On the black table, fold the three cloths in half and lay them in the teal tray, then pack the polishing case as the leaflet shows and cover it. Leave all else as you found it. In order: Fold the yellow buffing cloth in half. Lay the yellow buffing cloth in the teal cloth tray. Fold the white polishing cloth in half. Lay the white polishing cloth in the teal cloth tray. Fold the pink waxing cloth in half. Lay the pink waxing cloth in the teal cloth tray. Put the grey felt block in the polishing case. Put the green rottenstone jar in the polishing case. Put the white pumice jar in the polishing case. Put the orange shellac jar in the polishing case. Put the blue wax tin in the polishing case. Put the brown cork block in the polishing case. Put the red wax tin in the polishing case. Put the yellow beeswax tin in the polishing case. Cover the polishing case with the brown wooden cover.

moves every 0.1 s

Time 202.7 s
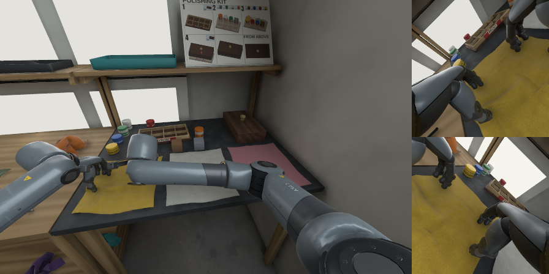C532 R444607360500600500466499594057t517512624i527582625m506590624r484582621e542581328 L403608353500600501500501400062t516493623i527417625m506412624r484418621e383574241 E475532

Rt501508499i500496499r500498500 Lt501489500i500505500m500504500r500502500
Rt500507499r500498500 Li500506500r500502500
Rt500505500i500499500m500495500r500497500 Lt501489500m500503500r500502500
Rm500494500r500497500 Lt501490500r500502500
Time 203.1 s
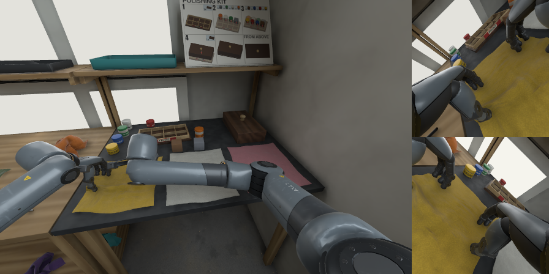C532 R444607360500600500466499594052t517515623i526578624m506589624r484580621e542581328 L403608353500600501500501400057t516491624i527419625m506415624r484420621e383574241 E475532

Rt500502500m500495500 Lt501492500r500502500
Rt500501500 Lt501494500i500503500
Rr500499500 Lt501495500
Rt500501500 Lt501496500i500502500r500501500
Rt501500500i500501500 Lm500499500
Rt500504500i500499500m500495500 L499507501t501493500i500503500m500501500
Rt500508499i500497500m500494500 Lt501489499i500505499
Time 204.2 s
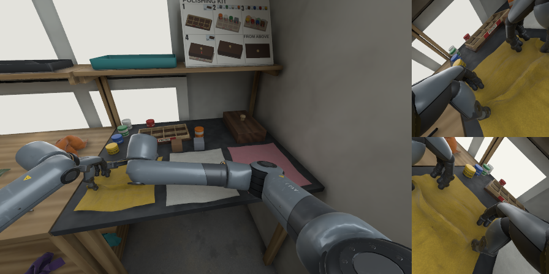C532 R444607361500600501466499594041t517523623i526575624m506586624r485576621e542581328 L403608353500600501500501400048t516486623i526425624m506417624r485424621e383573241 E475532

Rt500504500i500496500m500493500 Lt501490499i500503500
Ri500497500r500498500 Lm500504500r500502500
Rt500503500m500492500r500498500 Lt501490499i500502500m500504500r500502500
Ri500497500m500492500r500498500 Lt501492500i500502500m500504500r500503500
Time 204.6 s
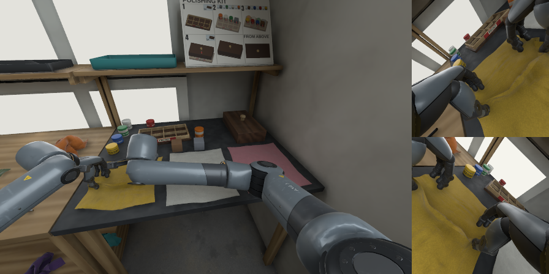C532 R444607361500600501466499594036t517525623i526572624m506585624r485573621e542581328 L403608353500600501500501400041t517481623i526428624m506419624r485426621e383573241 E475532

Rt500504500m500492500r500498500 Li500502500m500504500
Ri500498500m500491500r500498500 Lt501492499i500502500m500505500r500503500
R501507499t500503499i500498499r500498500 Lt501492499i500503500
Rt500504499i500498499m500491499r500498500 Lt501492499m500504500r500502500
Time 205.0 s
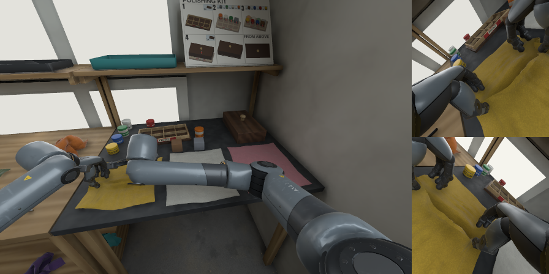C532 R444607361500600501466499594032t518528622i526569624m506583625r485571621e542581328 L403608353500600501500501400033t517477623i526431624m506423624r485430621e383574241 E475532

Ri500498500r500498500 Lt500494499i500503500m500504500r500502500
Lm500504500r500502500
Lt500494500i500502500m500504500r500502500
Lt500495500i500502500m500505500r500503500
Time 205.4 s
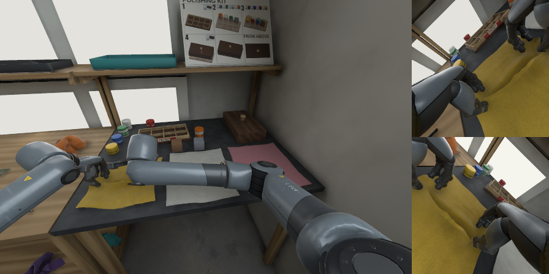C532 R444607361500600501466499594029t518529622i525568624m506582624r485569621e542581328 L403608353500600501500501400028t517473623i525434624m506424624r486431621e383574241 E475532

Rt500502500i500499500m500491500
Rr500499500 Lt501495499i500502500m500506499r500503499
Ri500498500 Lt501494499i500502500r500503499
Rm500491499 Li500502500
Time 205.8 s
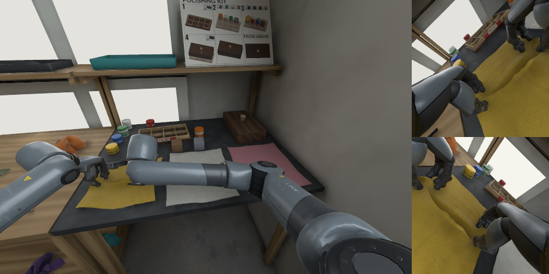C532 R444607361500600502466498594028t518530622i525568624m506582625r486568621e542581328 L403608353500600501500501400024t517472623i525436624m506427624r486435621e383574241 E475532

Rt500502499r500499500 Lm500505500
Lt501494499i500502500r500501500
Ri500498499m500491499 Lr500502500
Lt500498500m500504500
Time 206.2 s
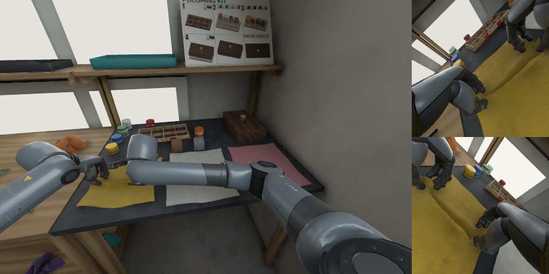C532 R444607361500600501466498594026t518532622i525567624m506581624r486568621e542581328 L403608353500600501500501400018t518468622i525438624m506428624r486437621e383574241 E475532

Lt499500500r500502500
Lt499502501i500499500
hold
Lt500502501
Lr500501500
R501506499t500504499i500497499m500490499 Lt500499500i500501500m500504500
